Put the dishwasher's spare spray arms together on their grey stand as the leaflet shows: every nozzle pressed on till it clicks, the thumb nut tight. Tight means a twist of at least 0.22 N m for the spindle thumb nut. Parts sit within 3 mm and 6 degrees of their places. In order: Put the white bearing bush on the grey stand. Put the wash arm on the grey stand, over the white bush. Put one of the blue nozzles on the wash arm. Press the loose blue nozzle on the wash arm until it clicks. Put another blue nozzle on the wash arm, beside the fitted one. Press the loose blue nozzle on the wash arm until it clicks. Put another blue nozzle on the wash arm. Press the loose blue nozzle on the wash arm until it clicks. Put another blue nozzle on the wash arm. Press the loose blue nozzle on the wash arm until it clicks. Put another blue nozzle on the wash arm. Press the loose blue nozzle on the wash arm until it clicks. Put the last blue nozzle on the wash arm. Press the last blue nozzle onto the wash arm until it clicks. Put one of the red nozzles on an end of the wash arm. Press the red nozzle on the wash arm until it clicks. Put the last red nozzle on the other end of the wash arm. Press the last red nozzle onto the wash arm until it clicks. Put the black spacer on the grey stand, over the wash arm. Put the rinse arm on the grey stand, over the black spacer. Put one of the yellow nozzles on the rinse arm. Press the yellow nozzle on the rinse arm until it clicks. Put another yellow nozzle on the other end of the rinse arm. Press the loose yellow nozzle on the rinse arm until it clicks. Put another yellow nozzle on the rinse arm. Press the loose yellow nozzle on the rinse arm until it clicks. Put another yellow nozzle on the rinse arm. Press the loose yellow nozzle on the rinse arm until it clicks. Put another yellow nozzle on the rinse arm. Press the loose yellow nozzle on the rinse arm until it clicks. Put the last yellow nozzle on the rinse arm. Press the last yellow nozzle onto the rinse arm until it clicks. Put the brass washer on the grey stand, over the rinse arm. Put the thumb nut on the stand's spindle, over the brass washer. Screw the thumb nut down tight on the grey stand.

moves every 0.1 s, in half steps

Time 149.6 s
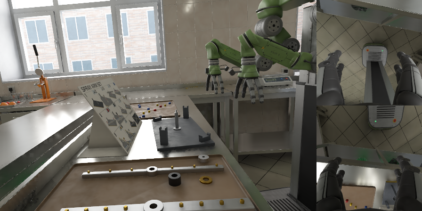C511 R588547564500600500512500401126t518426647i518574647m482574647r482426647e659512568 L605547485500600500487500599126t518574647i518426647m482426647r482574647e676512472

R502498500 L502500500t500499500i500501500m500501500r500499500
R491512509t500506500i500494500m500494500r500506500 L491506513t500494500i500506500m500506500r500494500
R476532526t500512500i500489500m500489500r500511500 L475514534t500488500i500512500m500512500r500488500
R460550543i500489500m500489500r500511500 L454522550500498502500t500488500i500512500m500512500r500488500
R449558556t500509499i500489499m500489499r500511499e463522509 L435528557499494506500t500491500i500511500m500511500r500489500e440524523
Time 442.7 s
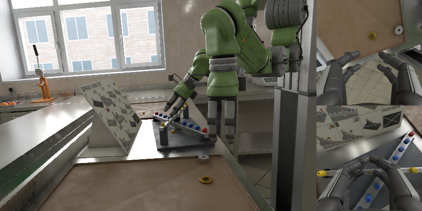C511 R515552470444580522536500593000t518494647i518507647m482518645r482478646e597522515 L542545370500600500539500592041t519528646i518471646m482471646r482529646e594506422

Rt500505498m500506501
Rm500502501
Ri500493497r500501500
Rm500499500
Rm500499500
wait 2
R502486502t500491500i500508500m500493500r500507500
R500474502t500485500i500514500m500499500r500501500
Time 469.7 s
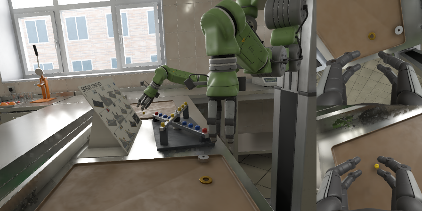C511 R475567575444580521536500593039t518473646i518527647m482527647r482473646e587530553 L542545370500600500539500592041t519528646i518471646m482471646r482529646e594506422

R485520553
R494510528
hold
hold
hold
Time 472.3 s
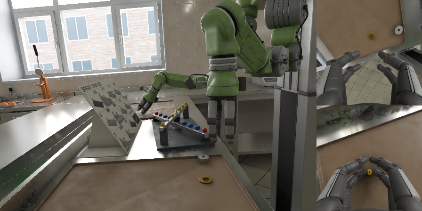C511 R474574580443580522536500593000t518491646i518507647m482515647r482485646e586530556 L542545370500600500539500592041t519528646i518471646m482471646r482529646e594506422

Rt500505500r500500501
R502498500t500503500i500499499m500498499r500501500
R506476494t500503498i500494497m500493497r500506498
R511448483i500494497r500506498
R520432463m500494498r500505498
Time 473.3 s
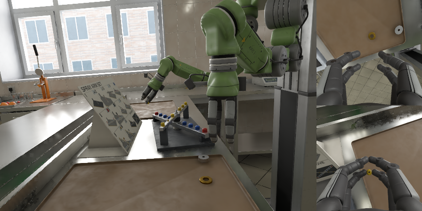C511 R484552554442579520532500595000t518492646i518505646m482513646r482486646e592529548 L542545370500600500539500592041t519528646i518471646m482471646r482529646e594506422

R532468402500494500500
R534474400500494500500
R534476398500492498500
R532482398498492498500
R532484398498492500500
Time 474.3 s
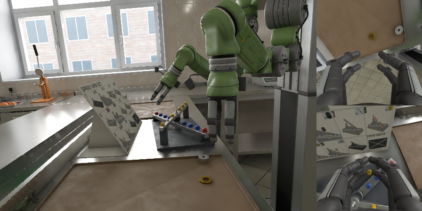C511 R501544497440579512519500598000t518492646i518505646m482513646r482486646e597526531 L542545370500600500539500592041t519528646i518471646m482471646r482529646e594506422

R532498398500492498500
R532500398498492500500
R532504398498492500500
R532504400498494500500
R532506402498494500500
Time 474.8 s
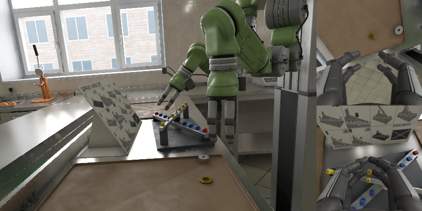C511 R509545469440580508513500599000t518492646i518505646m482513646r482486646e596522519 L542545370500600500539500592041t519528646i518471646m482471646r482529646e594506422

R529508410500494500500
R524508427t500502499
R521506447498498500500
R512504473
R506500494498498500500
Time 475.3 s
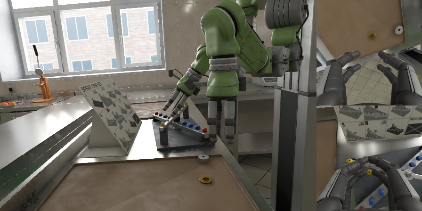C511 R514547453440580507511499599000t518492646i518505646m482513646r482486646e596519509 L542545370500600500539500592041t519528646i518471646m482471646r482529646e594506422

hold
hold
hold
hold
R486502505
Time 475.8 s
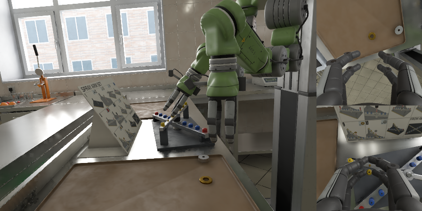C511 R514547453440580506510500599000t518492646i518505646m482513646r482486646e596519509 L542545370500600500539500592041t519528646i518471646m482471646r482529646e594506422

R472504508
R474506507
R484510505
R494510502
R498506502
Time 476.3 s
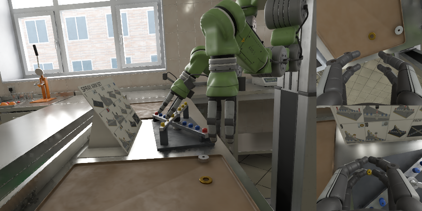C511 R508550454440580507510500599000t518492646i518505646m482513646r482486646e593518509 L542545370500600500539500592041t519528646i518471646m482471646r482529646e594506422

R502508502
R504508504
hold
R502500502
hold
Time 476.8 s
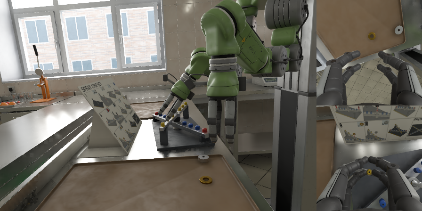C511 R508551454440580506510500599000t518492646i518505646m482513646r482486646e593519509 L542545370500600500539500592041t519528646i518471646m482471646r482529646e594506422

hold
hold
Rm500503499r500497499
hold
Rt500503499i500496498
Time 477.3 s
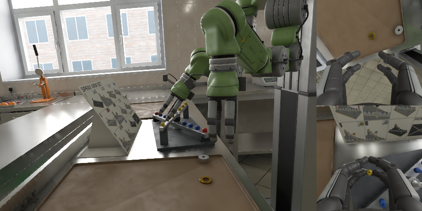C511 R508551454440580506510500599000t518492646i518505646m482515645r482484645e593519509 L542545370500600500539500592041t519528646i518471646m482471646r482529646e594506422

Rm500504500r500496500
Rm500505501r500495501
Rm500505501r500494501
Rr500496501
hold
hold
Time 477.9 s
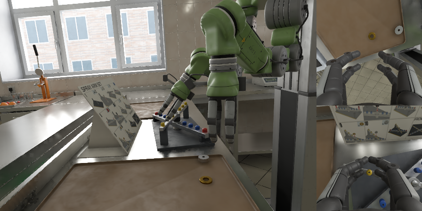C511 R508551454440580506510500599000t518492646i518505646m482521646r482478647e593519509 L542545370500600500539500592041t519528646i518471646m482471646r482529646e594506422

hold
hold
R502498504
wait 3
R502478502
R502462502
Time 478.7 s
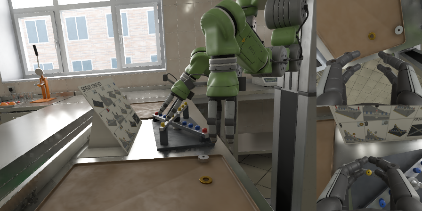C511 R508550454440580506510500599000t518492646i518505646m482521646r482478647e593519509 L542545370500600500539500592041t519528646i518471646m482471646r482529646e594506422

R502470502
hold
hold
hold
R504498502t500504500i500499500m500496500r500505500
R504498500
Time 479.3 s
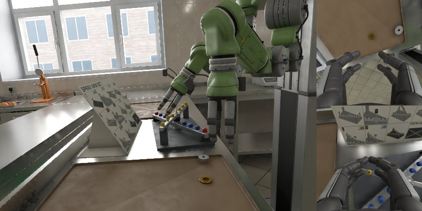C511 R509546454440580506510500599000t518493647i518506646m482520646r482479647e593517509 L542545370500600500539500592041t519528646i518471646m482471646r482529646e594506422

Rm500496500r500505500
Ri500498500m500496500r500505500
R502502502m500496500r500505500
Rm500496500r500505500
Rm500496500r500505500
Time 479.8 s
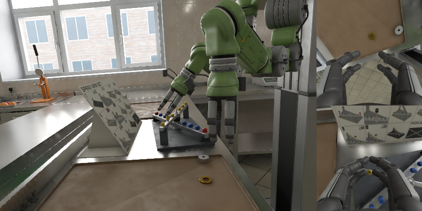C511 R509547454440580506510500599000t518494647i518507648m482514646r482486647e593517508 L542545370500600500539500592041t519528646i518471646m482471646r482529646e594506422

R502500502m500496500r500505500
Ri500497499m500496500r500505500
R504502502m500495500r500505500
R504508504m500495500r500505500
R502512504m500495500r500505500
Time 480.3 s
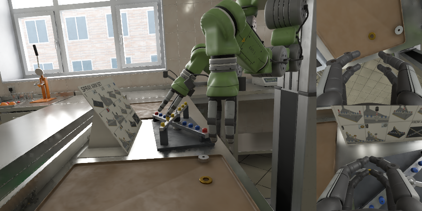C511 R509548454440580506510500599000t518494647i518507648m482508647r482492647e593518509 L542545370500600500539500592041t519528646i518471646m482471646r482529646e594506422

R502514502i500496498m500499499r500502499
R502518502t500505498i500492497m500495498r500506497
R504522504
R504524504
R504528504i500493497r500505498
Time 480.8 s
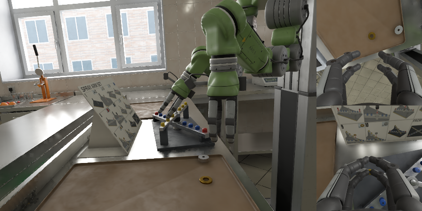C511 R509550454439579506510500599000t518494647i518506647m482509647r482493646e593519509 L542545370500600500539500592041t519528646i518471646m482471646r482529646e594506422

R502526504
Rt500504498
R502526504i500494497
hold
Rt500504498
R502524504t500503498i500495497
R502506504t500499499i500499498m500498499r500501499
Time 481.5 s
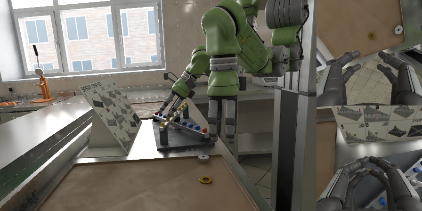C511 R509550454439579506510500599000t518494647i518506647m482509646r482493646e593519509 L542545370500600500539500592041t519528646i518471646m482471646r482529646e594506422

R500488504t500491500i500508500m500505500r500494500
R498468494500496500500t500487500i500514500m500510500r500489500
R495454480500492502500t500488500
R490476459500484500500
R481502443498476500500t500498500
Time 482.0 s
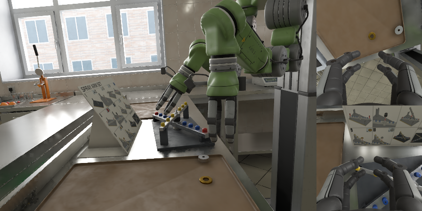C511 R506544447440580501501499600023t518480646i518519646m482518646r482482646e591515506 L542545370500600500539500592041t519528646i518471646m482471646r482529646e594506422

R479510443498478500500i500501500
R483508455498484500500r500499500
R493504474t500501500i500499500
hold
hold
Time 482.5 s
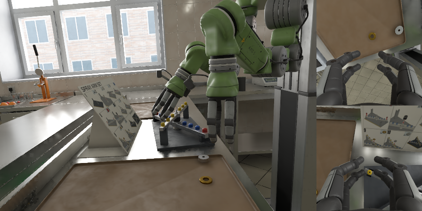C511 R503546438440580495492500600022t518481646i518519646m482519646r482481646e588511501 L542545370500600500539500592041t519528646i518471646m482471646r482529646e594506422

hold
Rt500502500i500498500m500498500r500502500
Rt500505500i500495500m500495500r500505500
hold
Rt500505500i500495500m500495500r500505500
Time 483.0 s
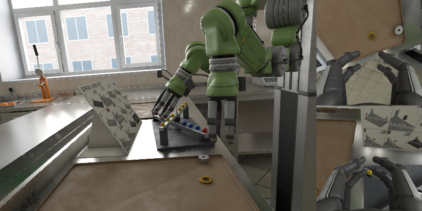C511 R503546438440580495492500600014t518485646i518515647m482515647r482485646e588512502 L542545370500600500539500592041t519528646i518471646m482471646r482529646e594506422

Rt500505500i500495500m500495500r500505500
Rt500505500i500495500m500495500r500505500
Rt500505500i500495500m500495500r500505500
Rt500505500i500495500m500495500r500505500
Rt500505500i500495500m500495500r500505500
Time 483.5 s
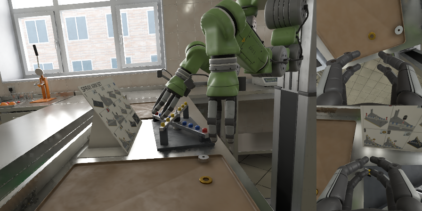C511 R503546439440580495492500600000t518493647i518508647m482508647r482492647e588512502 L542545370500600500539500592041t519528646i518471646m482471646r482529646e594506422

Rt500504500i500495500m500495500r500505500
Rt500507497i500488495m500489495r500511495
R502500502t500519489i500472484m500473484r500527484
Rt500514493i500479489m500480489r500520489
R504502504t500507497i500490496m500490496r500509496
Rt500502499i500495498m500496498r500504498
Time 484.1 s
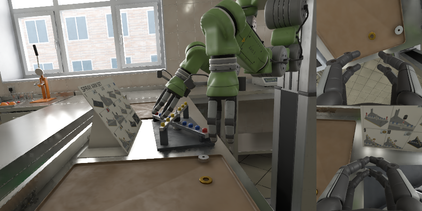C511 R503547439440580495492500600000t518495646i518506647m482505646r482495646e588512502 L542545370500600500539500592041t519528646i518471646m482471646r482529646e594506422

R502502502i500496498r500504498
Rm500496498r500504498
R502506502t500503498
R502512502
R504514502m500496498r500504498
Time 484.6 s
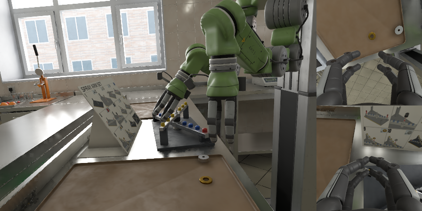C511 R503548439440580495492500600000t518494646i518507647m482506646r482493646e588512502 L542545370500600500539500592041t519528646i518471646m482471646r482529646e594506422

R504514502i500496498
R504516504t500503499
R504520504
R504526504
R504530502
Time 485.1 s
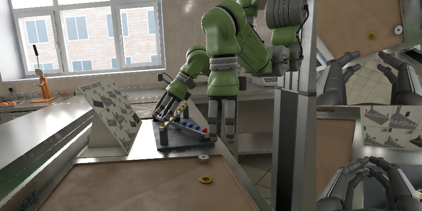C511 R503549438439579494492501600000t518494646i518507646m482507646r482493646e588513502 L542544371500600500539500592041t519528646i518471646m482471646r482529646e594506422

R504532504502500498500
Rt500502498
hold
hold
R504510504t500502499i500497498 L494520506500498500500t500502500i500499500m500499500r500501500
R504488506t500497500i500503499m500501500r500498500 L489542511
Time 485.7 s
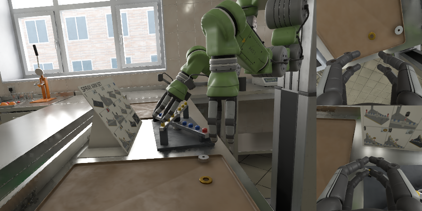C511 R503549438439579495492500600000t518493646i518506646m482507646r482493646e588513502 L542546371500600500538500592042t519529646i518471646m482471646r482529646e594507422

R505464510t500487501i500513501m500511501r500489501 L481558515500494500500
R507442520t500480501i500520501m500519501r500482501 L475560519500488500500
R513436545500502500500r500483501 L471558524500486500500
R512438569500506500500 L469552524498486502500
R503450588500508500500t500498500i500504500 L477544521498490502500
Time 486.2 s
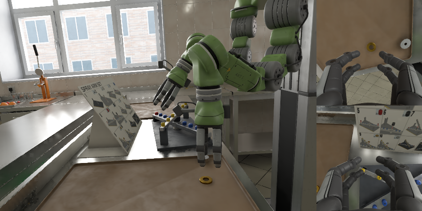C511 R505536447440579495493501600035t518474647i518525647m482524647r482476647e589513506 L534563375501600501529499596044t519530646i518470646m482470646r482529646e591518424

R496464598502508500500 L487536519
R492478603502508500500 L495520510500498502500
R490486605502510500500i500499500
R488490605502510500500 L502498502
R486496605500508500500t500501500r500501500
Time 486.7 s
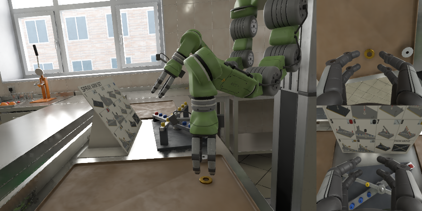C511 R503531472439579499500500600036t518474647i518526647m482525647r482474647e592517520 L532568378500600501527499596044t519530646i518470646m482470646r482529646e591521425

R486502605500508500500
R486504605502508500500
R484508605502508500500
R484510605502506500500
R484514603502506500500
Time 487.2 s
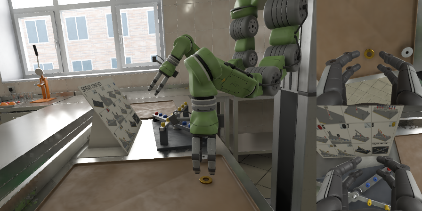C511 R498532503439579503506500600035t518475647i518525647m482525647r482475647e594522533 L532568378500600501527499596044t519530646i518470646m482470646r482529646e591521425

R484516603500506500500
R484518603500504500500
R484518601502504500500
R484522601500504500500
R484522599500504500500
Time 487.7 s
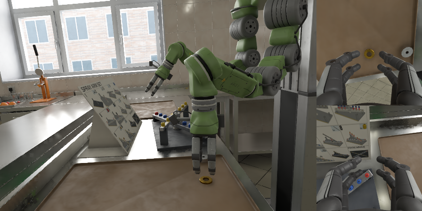C511 R493538531440580506510501599035t518475647i518525647m482526647r482475647e596526543 L532568378500600501527499596044t519530646i518470646m482470646r482529646e591521425

R485524595
R487526587
R490522573500502502500
R495516554
R498508530
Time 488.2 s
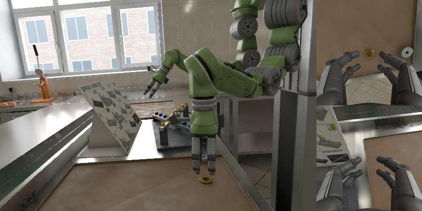C511 R489544552440579506512501599035t518475647i518525647m482526647r482475647e596528549 L532568378500600501527499596044t519530646i518470646m482470646r482529646e591521425

hold
R502500502
hold
hold
hold
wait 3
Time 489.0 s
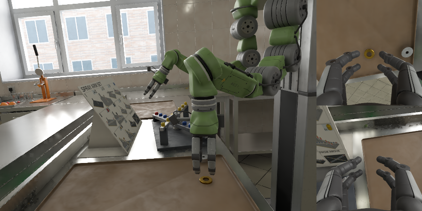C511 R489544553439579507512500599035t518475647i518525647m482526647r482475647e596528550 L532568378500600501527499596044t519530646i518470646m482470646r482529646e591521425

L500518502t500496500i500505500m500504500r500496500
L500538502
L502540500t500496500r500496500
L502530500t500496500i500504500m500504500r500496500
L502520502t500496500i500504500r500496500
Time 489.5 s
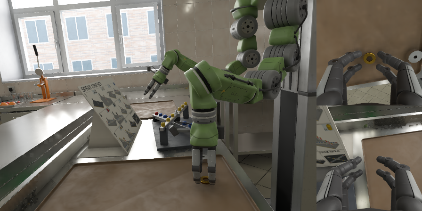C511 R489544553439579507512500599035t518475647i518525647m482526647r482475647e596528550 L532576378500600501527499596034t519526646i518475646m482474646r482525646e591525425

L502510502t500496500i500504500m500504500r500496500
L502504502t500496500i500504500m500504500r500496500
Lt500496500i500504500r500496500
Lt500496501i500504501m500504501r500496501
Lt500496501i500504501r500496501
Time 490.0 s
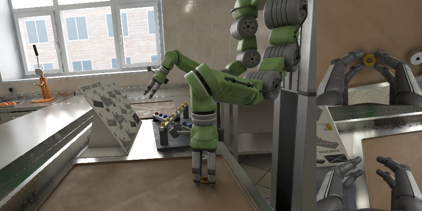C511 R489544553439579507512500599035t518475647i518525647m482526647r482475647e596528550 L531577378500600500527500596023t519519646i518480646m482479646r482521646e591525425

Lt500496500i500504500m500504500r500496500
Lt500494500i500505500m500505500r500495500
Lt500494500i500506500m500505500r500494500
Lt500495500m500505500
Lt500495500i500505500m500505500r500495500
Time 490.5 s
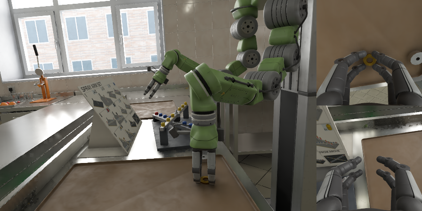C511 R489544553439579507512500599035t518475647i518525647m482526647r482475647e596528550 L531577378500600500527500596009t519512647i518487647m482485647r482515647e591525425

Lt500495500i500505500m500505500r500495500
Lt500495500i500505500m500505500r500495500
Lt500495500i500505500m500505500r500499500
L504502504i500506500m500506500
L502482508500502500500r500500499
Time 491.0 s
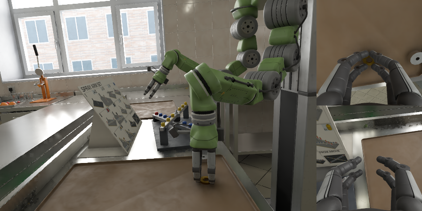C511 R489544553439579507512500599035t518475647i518525647m482526647r482475647e596528550 L531577378500600500527500596000t519506647i518491647m482489647r482513647e591525425

L499460520500506500500t500495498i500506497m500507497r500492498
Re498502500 L493452548500514500500t500492496i500511494m500510495r500487495e501478522
R504498504500500500500 L491456581500524498500t500491495i500512493m500511494r500486495
L488460597500528498500t499491495i500513493m500512493r500485493
L488462601500528500500t499490495i500514493m500514493r500484493
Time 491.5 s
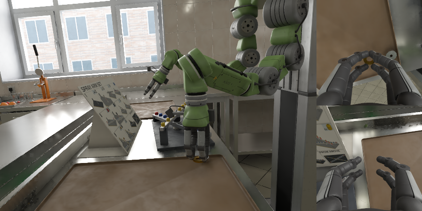C511 R489544553440579507512500599035t518475647i518525647m482526647r482475647e596528550 L529566393500600500542500591000t519505646i518493647m482491647r482512647e593522432

L488464601500528500500t499490495i500516492m500515492r500482492
L488466601502526500500t499489495m500516492
L488468603502524498500
L488468603502524498500
L490468603502524500500
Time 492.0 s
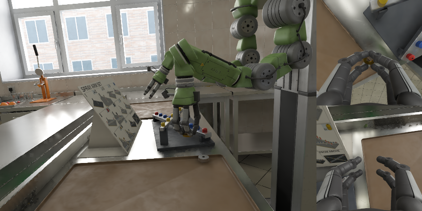C511 R489544553440579507512500599035t518475647i518525647m482526647r482475647e596528550 L525557421500600499563501578000t519504647i518493647m482491647r482512647e596519443

L490470603502524500500
L490470603502522500500
L492472603502520500500
L492474603502520500500
L492476605502518498500t499491495i500514493m500514493r500484493
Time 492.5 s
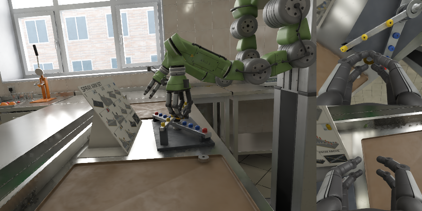C511 R489544553440579507512500599035t518475647i518525647m482526647r482475647e596528550 L523550446500600499576500565000t519504647i518493647m482491647r482512647e595514451

L494478605500518500500t499490494i500516492m500515492r500482492
L496480604500516500500t499489494m500516492
R502498500 L500488600502514500500
L501494592502512500500
L506504572502508500500e491502525
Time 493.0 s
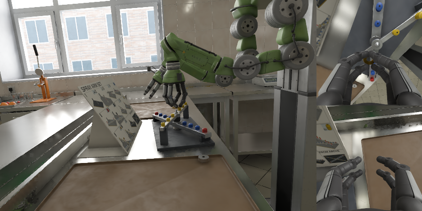C511 R489544553440579507512500599035t518475647i518525647m482526647r482475647e596528550 L521546476501600499586500551000t519504646i518493647m482491647r482512647e591511460

L509512552502506502500e497510516
L508510528e498510508
L504502508
hold
hold
